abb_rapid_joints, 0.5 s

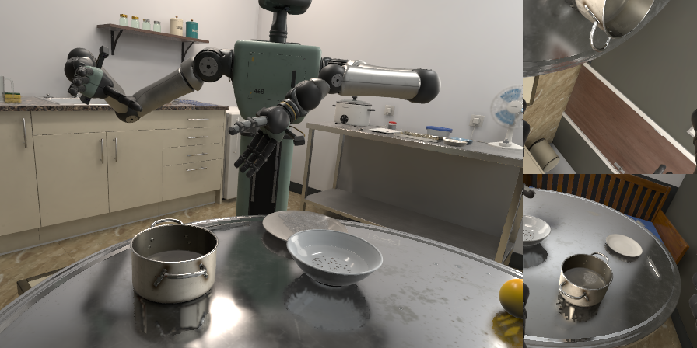R joints -10 55 44 110 -64 21 128, 535 -420 1086, 75 63 -20, 65 -66 37, 126, tips 0 -75 145, 23 74 147, 0 74 147, -23 74 147. L joints 86 33 -89 113 -36 -21 -53, 571 -99 985, 45 -68 -58, 65 -19 73, 126, tips 0 76 145, 23 -74 147, 0 -74 147, -23 -74 147. Torso joints 675. Camera 1389 -81 1148, -97 4 -26, 2 100 8
T_ROB_R: MoveAbsJ [-10.2,54.9,44.4,109.6,-63.9,21.0,127.7], vmax, fine, tool0;
T_ROB_R: g_MoveTo 126.1;
T_ROB_R: Set_thumb [0.0,-75.3,145.1];
T_ROB_R: Set_index [23.0,73.6,146.7];
T_ROB_R: Set_middle [0.0,73.6,146.7];
T_ROB_R: Set_ring [-23.0,73.6,146.7];
T_ROB_L: MoveAbsJ [86.1,32.6,-89.3,113.1,-36.4,-21.4,-52.6], vmax, fine, tool0;
T_ROB_L: g_MoveTo 126.1;
T_ROB_L: Set_thumb [0.0,75.7,144.9];
T_ROB_L: Set_index [23.0,-74.1,146.5];
T_ROB_L: Set_middle [0.0,-74.1,146.5];
T_ROB_L: Set_ring [-23.0,-74.1,146.5];
Set_torso [674.6];

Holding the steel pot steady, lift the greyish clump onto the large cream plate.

T_ROB_R: MoveAbsJ [-8.0,55.6,38.7,111.2,-61.6,15.5,131.2], vmax, fine, tool0;
T_ROB_R: g_MoveTo 110.9;
T_ROB_R: Set_thumb [0.0,-63.8,145.3];
T_ROB_R: Set_index [23.0,61.9,146.9];
T_ROB_R: Set_middle [0.0,61.9,146.9];
T_ROB_R: Set_ring [-23.0,61.9,146.9];
T_ROB_L: MoveAbsJ [85.1,31.8,-89.8,111.8,-35.3,-21.7,-53.9], vmax, fine, tool0;
T_ROB_L: g_MoveTo 111.0;
T_ROB_L: Set_thumb [0.0,64.0,145.1];
T_ROB_L: Set_index [23.0,-62.1,146.8];
T_ROB_L: Set_middle [0.0,-62.1,146.8];
T_ROB_L: Set_ring [-23.0,-62.1,146.8];
